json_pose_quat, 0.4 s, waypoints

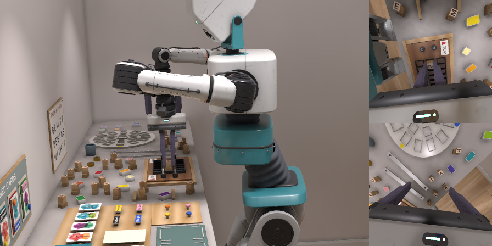R 360 -381 944, 0 0 -100, -74 -67 0, 128. L 295 -8 875, 0 -1 -100, 99 15 0, 18. Base. Camera 24 1797 1422, 11 -97 -22, -99 -11 -4
{"right": {"position": [0.360, -0.381, 0.944], "rotation": [0.000, 0.914, -0.406, 0.001], "gripper": 0.128}, "left": {"position": [0.295, -0.008, 0.875], "rotation": [0.003, 0.652, 0.758, -0.004], "gripper": 0.018}, "base": [0.000, 0.000, 0.000]}

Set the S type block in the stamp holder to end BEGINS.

{"left": {"position": [0.295, -0.008, 0.867], "gripper": 0.012}}
